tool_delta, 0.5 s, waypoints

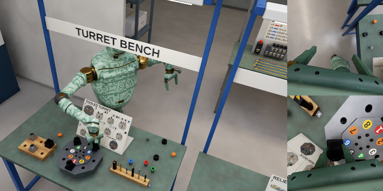R -242 1356 1110, 1 100 0, -85 0 -53, 41. L 315 1181 1614, 25 94 -21, -67 1 -74, 110. Base. Camera 1511, 4 63 78, 100 -7 0

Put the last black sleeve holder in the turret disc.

R499499527500500500490 L500500500 B500500500
